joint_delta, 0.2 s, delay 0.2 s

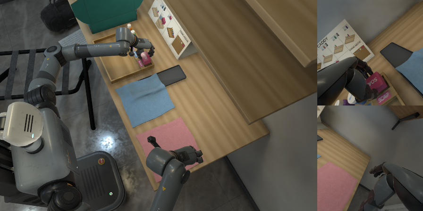R joints 56 75 -21 108 -107 93 -142, 536 -218 263, 0 0 -100, 100 0 0, 96, tips 17 -13 122, 29 106 123, 6 107 125, -18 107 121. L joints 21 71 -14 103 58 -68 30, 613 424 87, 0 0 -100, -100 -7 0, 40, tips 17 -19 124, 26 -75 125, 6 -75 125, -13 -42 58. Torso joints 543. Base. Camera 352 -384 1207, 17 39 -90, 93 -37 2

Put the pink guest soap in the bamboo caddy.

R501500501500501501500500 L477508498529451526525485t501492499i500503499m500503499r500500500 B500500500
